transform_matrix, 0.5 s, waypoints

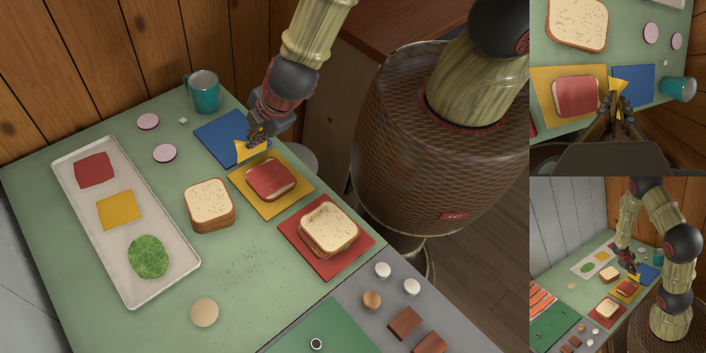R 25 -447 111, -34 -24 -91, -75 -51 42, 4. Base. Camera 616 -441 759, -59 2 -80, 4 100 0
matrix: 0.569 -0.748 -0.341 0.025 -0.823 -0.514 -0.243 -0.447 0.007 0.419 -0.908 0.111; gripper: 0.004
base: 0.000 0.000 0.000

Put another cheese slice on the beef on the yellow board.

matrix: 0.568 -0.747 -0.345 0.067 -0.823 -0.513 -0.242 -0.418 0.004 0.422 -0.907 0.083; gripper: 0.006
